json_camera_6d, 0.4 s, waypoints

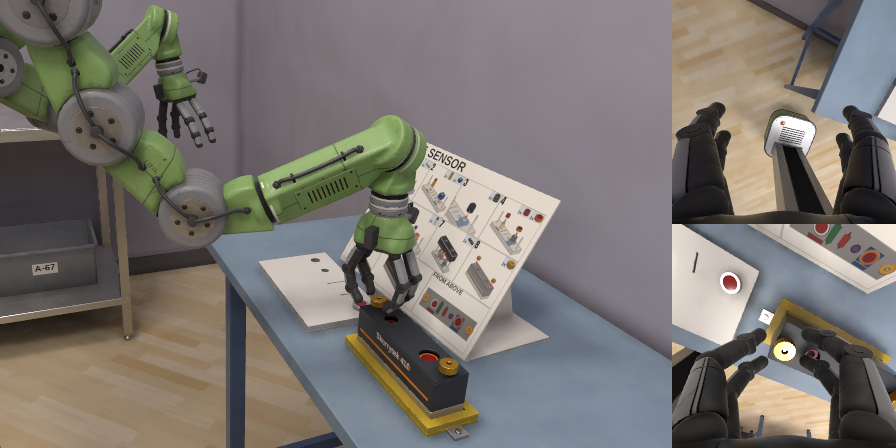R 70 118 1059, -6 93 37, 82 26 -51, 38, tips 19 -27 147, 18 28 147, -18 27 147, -18 -28 147. L -348 -202 1522, 15 91 37, 71 16 -69, 126, tips 18 74 147, 18 -74 147, -18 -74 147, -18 74 147. Base. Camera 598, 6 -92 -38
{"right": {"position": [0.070, 0.118, 1.059], "rotation": [0.573, -0.273, 0.773, 0.817, 0.263, -0.513], "gripper": 0.038, "thumb": [0.019, -0.027, 0.147], "index": [0.018, 0.028, 0.147], "middle": [-0.018, 0.027, 0.147], "ring": [-0.018, -0.028, 0.147]}, "left": {"position": [-0.348, -0.202, 1.522], "rotation": [0.691, -0.371, 0.620, 0.706, 0.163, -0.689], "gripper": 0.126, "thumb": [0.018, 0.074, 0.147], "index": [0.018, -0.074, 0.147], "middle": [-0.018, -0.074, 0.147], "ring": [-0.018, 0.074, 0.147]}, "base": [0.000, 0.000, 0.000]}

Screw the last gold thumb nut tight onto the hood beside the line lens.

{"right": {"position": [0.070, 0.115, 1.059], "rotation": [-0.161, -0.381, 0.910, 0.985, -0.011, 0.170], "gripper": 0.038, "thumb": [0.018, -0.026, 0.147], "index": [0.018, 0.027, 0.147], "middle": [-0.018, 0.026, 0.147], "ring": [-0.018, -0.027, 0.147]}, "left": {"position": [-0.348, -0.202, 1.522], "rotation": [0.691, -0.371, 0.620, 0.706, 0.163, -0.689], "gripper": 0.126, "thumb": [0.018, 0.074, 0.147], "index": [0.018, -0.074, 0.147], "middle": [-0.018, -0.074, 0.147], "ring": [-0.018, 0.074, 0.147]}, "base": [0.000, 0.000, -0.001]}
